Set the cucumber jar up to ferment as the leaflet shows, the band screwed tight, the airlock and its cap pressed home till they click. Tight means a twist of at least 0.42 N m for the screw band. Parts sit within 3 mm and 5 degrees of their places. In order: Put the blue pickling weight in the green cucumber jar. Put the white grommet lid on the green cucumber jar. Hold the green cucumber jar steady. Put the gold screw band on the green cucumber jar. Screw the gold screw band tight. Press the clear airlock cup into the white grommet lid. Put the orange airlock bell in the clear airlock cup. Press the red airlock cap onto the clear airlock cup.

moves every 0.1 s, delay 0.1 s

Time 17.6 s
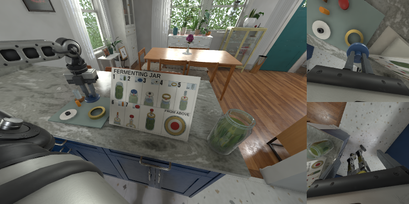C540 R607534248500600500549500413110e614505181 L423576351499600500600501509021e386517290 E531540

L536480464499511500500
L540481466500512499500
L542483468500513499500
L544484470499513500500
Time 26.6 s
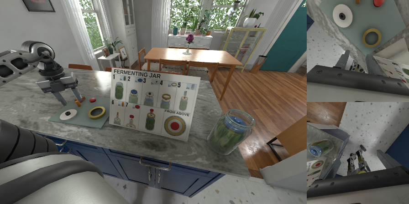C540 R607534248500600500549500413110e614505181 L402578341501600500589500546050e380537274 E531540

L452516518501489500500e501502504
L454519519500491501500e502499509
L459525519500492501500e503497513
L467529517501493501500e504500514
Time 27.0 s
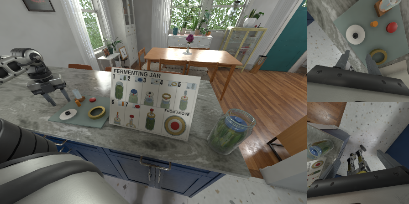C540 R607533248500600500549500413110e614504181 L381585349501600500581500559050e380536276 E531540

L480528512501495501500
L492523506501497500500
L498513503
hold
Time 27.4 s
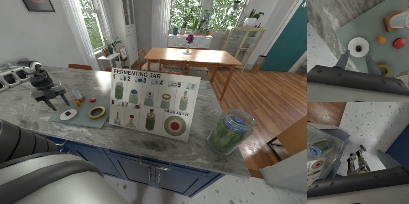C540 R607534248500600500549500413110e614505180 L373597352501600500576500565050e381537280 E531540

L501500501
hold
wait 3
L502509501
L502517501
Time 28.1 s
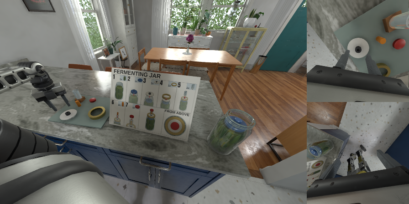C540 R607534248500600500549500413110e614505181 L374597353500600501576499565050e381537281 E531540

L501521501499500501500
L500521500
L500518500
L500512500
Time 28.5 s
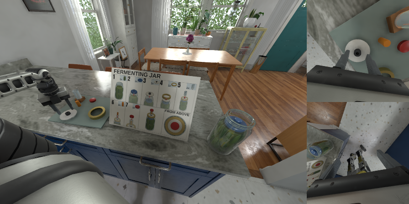C540 R607534248500600500549500413110e614505181 L374606353499600500576501565050e382537283 E531540

L501507500
hold
L500501500
L500500500500501500460
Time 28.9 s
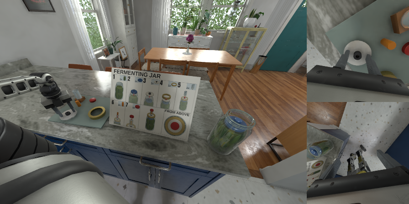C540 R607534248500600500549500413110e614505181 L374609353499600500576500565050e382537283 E531540

L500501500500501500460
L500501500500500500460
hold
hold
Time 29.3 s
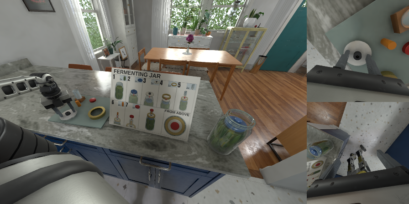C540 R607534248500600500549500413110e614505181 L374610353499600500577500564050e382537284 E531540

L500500500500500500460
hold
hold
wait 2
L503488499500501499500e499504495
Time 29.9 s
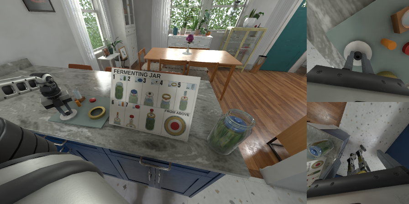C540 R607534248500600500549500413110e614505181 L374610353499600500577501564023e382536284 E531540

L509475498500502499500
L522468495500504500500
L533467492500507501500
L541468491500508500500
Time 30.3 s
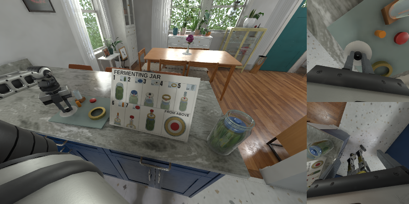C540 R607535248500600500549500413110e614505180 L379602352500600500579500562023e382538280 E531540

L545471490499509500500
L547474490499511500500e500502501
L548475490499512499500
L549476490500512499500
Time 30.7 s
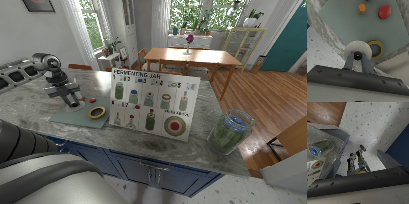C540 R607534248500600500549500413110e614505181 L398588348499600500587501550023e381537278 E531540

L550478490500513500500
L551479490499514500500
L551480490499514499500
L551481490499515499500
